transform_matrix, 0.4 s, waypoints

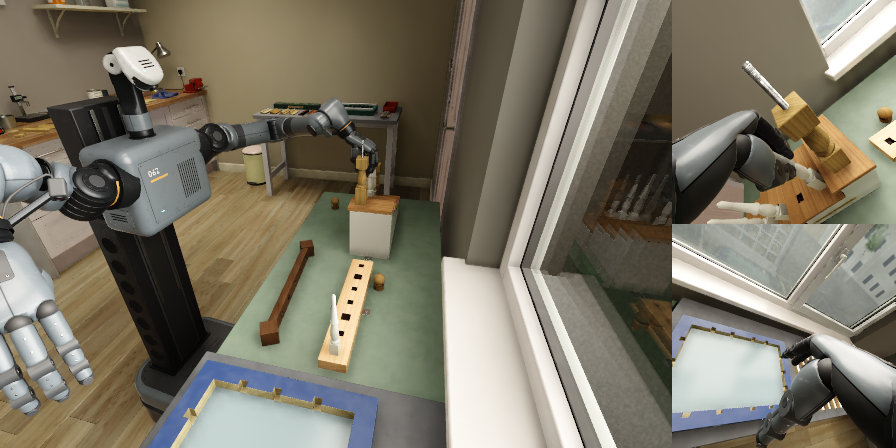R 470 -547 383, 1 0 -100, 91 -42 0, 96, tips 17 -13 122, 29 106 123, 6 107 125, -18 107 121. L 589 356 281, 4 3 -100, -99 -9 -4, 6, tips 17 -33 124, 24 -55 125, 6 -56 126, -14 -43 56. Base. Camera 872 -682 703, -30 81 -50, 94 34 -2
right matrix: 0.423 0.906 0.006 0.470 0.906 -0.423 0.003 -0.547 0.005 0.004 -1.000 0.383; gripper: 0.096; thumb: 0.017 -0.013 0.122; index: 0.029 0.106 0.123; middle: 0.006 0.107 0.125; ring: -0.018 0.107 0.121
left matrix: 0.091 -0.995 0.041 0.589 -0.996 -0.090 0.029 0.356 -0.025 -0.043 -0.999 0.281; gripper: 0.006; thumb: 0.017 -0.033 0.124; index: 0.024 -0.055 0.125; middle: 0.006 -0.056 0.126; ring: -0.014 -0.043 0.056
base: 0.000 0.000 0.000

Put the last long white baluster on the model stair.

right matrix: 0.423 0.906 0.005 0.471 0.906 -0.423 0.002 -0.546 0.004 0.003 -1.000 0.383; index: 0.029 0.106 0.124
left matrix: 0.091 -0.995 0.034 0.590 -0.996 -0.090 0.023 0.356 -0.020 -0.036 -0.999 0.279; gripper: 0.008; thumb: 0.017 -0.032 0.124; index: 0.024 -0.057 0.125; middle: 0.006 -0.057 0.126
